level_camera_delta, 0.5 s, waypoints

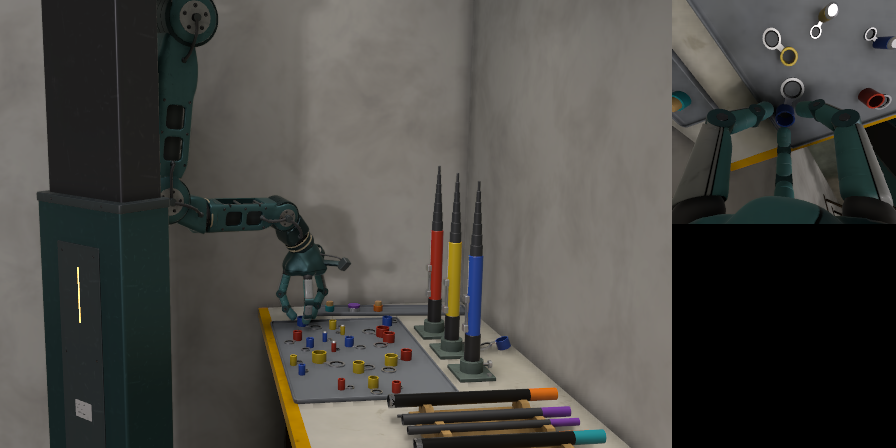R -64 518 1818, 0 100 0, -73 0 -68, 32, tips 0 -24 153, 21 12 152, -21 12 153. Base. Camera 548, 0 17 99, 100 -1 0

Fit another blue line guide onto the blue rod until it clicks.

R499505500500500500485t500505499i496497499m506497499 B500500500
